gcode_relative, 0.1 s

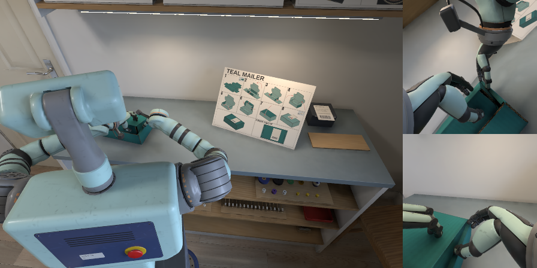R 587 -11 77, 26 62 -74, 90 -43 -5, 50, tips 14 8 105, 18 70 105, 3 71 105. L 548 53 99, 35 -20 -92, -80 44 -40, 43, tips 12 -12 104, 18 -67 105, 3 -67 105. Base. Camera -270 -193 820, 70 -7 -71, -11 -99 -1

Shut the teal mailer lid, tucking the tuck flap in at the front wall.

T1 G91 G1 X0.0 Y0.0 Z0.0 A0.0 B0.0 C0.0 S53.7
T2 G91 G1 X-1.4 Y1.4 Z-1.7 A0.9 B1.5 C-0.4 S38.8
